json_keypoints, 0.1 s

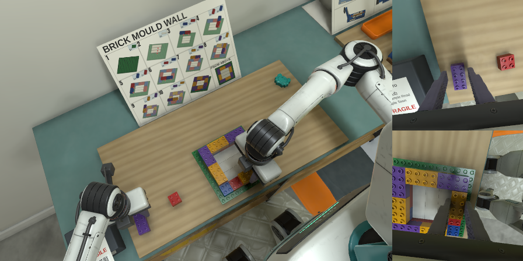R 325 -15 69, 0 0 -100, -100 9 0, 30. L 411 322 60, 0 0 -100, -17 -99 0, 45. Base. Camera 206 196 834, 39 -19 -90, -56 -83 -6
{"right": {"points": [325.2, -15.7, 189.4, 350.2, -17.7, 69.4, 300.1, -13.2, 69.4]}, "left": {"points": [410.8, 322.2, 179.9, 405.2, 290.0, 59.9, 416.3, 354.4, 59.9]}, "base": [0.0, 0.0, 0.000]}

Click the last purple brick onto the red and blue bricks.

{"right": {"points": [326.4, -15.2, 179.4, 336.1, -15.9, 59.4, 316.1, -14.1, 59.5]}, "left": {"points": [410.8, 322.2, 179.9, 405.3, 290.0, 59.9, 416.4, 354.4, 59.9]}, "base": [-0.1, 0.1, 0.000]}
